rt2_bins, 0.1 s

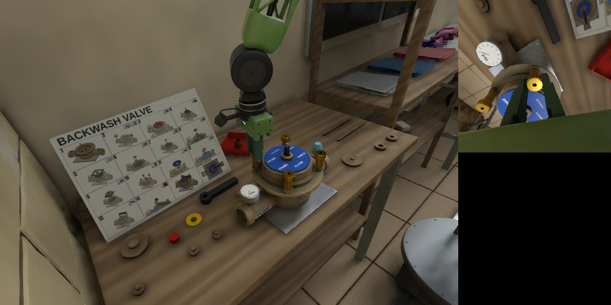R 887 37 136, 0 0 -100, 40 -92 0, 26. Base. Camera 911 567 529, 7 -82 -57, -99 -1 -11

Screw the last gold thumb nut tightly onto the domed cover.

0 128 128 128 128 128 96 210 128 128 128
